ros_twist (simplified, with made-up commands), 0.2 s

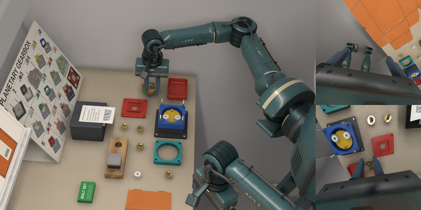R 227 -634 111, 0 1 -100, 80 -60 -1, 25. L 410 -73 246, 0 0 -100, 0 -100 0, 110. Base. Camera 877 372 1268, -39 -58 -72, -84 54 2

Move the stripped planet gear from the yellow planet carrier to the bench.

right_twist: {linear: {x: 0.062, y: -0.185, z: -0.119}, angular: {x: 0.00, y: 0.00, z: 0.00}}
right_gripper: {position: 0.013}
left_twist: {linear: {x: 0.000, y: 0.000, z: 0.000}, angular: {x: 0.00, y: 0.00, z: 0.00}}
left_gripper: {position: 0.110}
cmd_vel: {linear: {x: 0.000, y: 0.000}, angular: {z: 0.00}}
